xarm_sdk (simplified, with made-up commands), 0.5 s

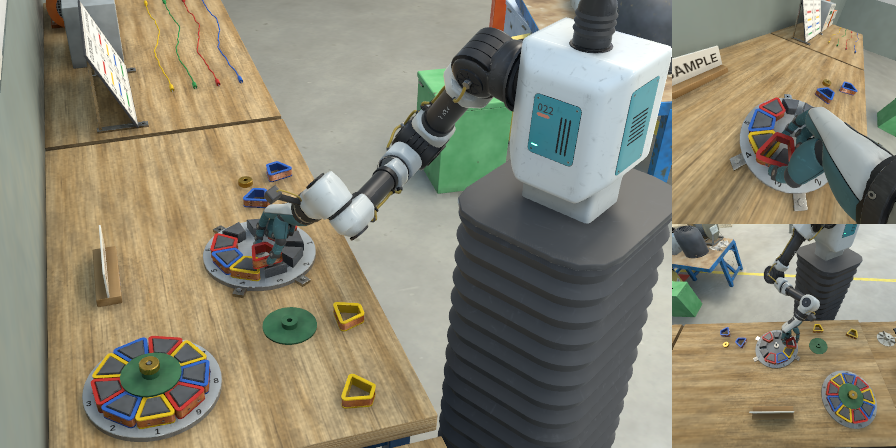R 294 -489 71, 38 -15 -91, -35 -94 0, 31, tips 15 15 124, 17 77 125, 6 45 63, -10 42 56, -22 41 51. Base. Camera 1193 579 1093, -59 -57 -57, -69 72 0
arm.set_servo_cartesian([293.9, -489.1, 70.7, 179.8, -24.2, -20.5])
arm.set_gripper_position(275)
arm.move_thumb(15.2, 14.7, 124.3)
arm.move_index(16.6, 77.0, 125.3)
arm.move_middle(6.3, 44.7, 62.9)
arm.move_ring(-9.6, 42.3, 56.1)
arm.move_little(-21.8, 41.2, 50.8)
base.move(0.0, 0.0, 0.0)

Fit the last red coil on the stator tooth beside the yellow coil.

arm.set_servo_cartesian([274.2, -485.1, 63.2, 179.9, -23.9, -20.6])
arm.set_gripper_position(139)
arm.move_thumb(17.4, 42.3, 118.2)
arm.move_index(18.7, 51.1, 118.4)
arm.move_middle(6.3, 44.2, 63.2)
arm.move_ring(-10.1, 42.0, 56.2)
arm.move_little(-21.5, 41.3, 50.6)
